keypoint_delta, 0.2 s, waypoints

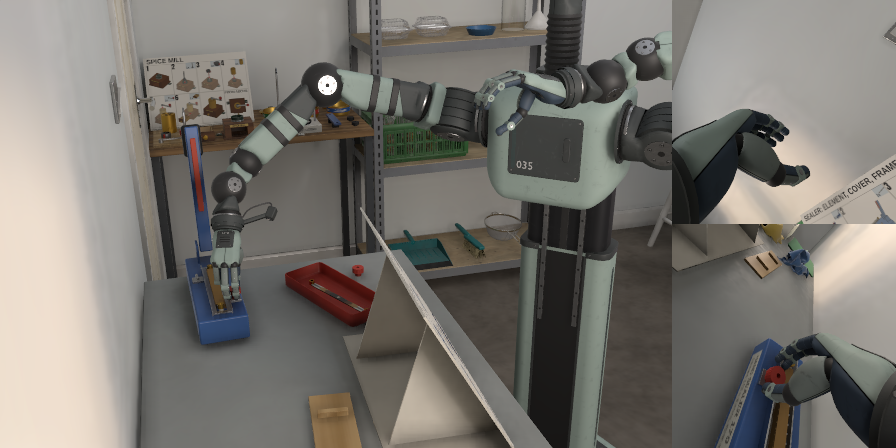R -225 673 1350, 0 100 0, -5 0 -100, 31, tips 13 17 104, 20 61 105, 5 61 105, -8 34 55. L 234 302 1189, -73 64 -24, 60 77 20, 49, tips 12 -8 104, 17 -70 105, 4 -70 105, -11 -71 102. Base. Camera 755, -1 37 93, 100 4 0

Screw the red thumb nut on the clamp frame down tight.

R500500501486501492516501504t500500500i500500500m500500500r500500500 L500500500503504500497497499t500500500i500500500m500500500r500500500 B500500500
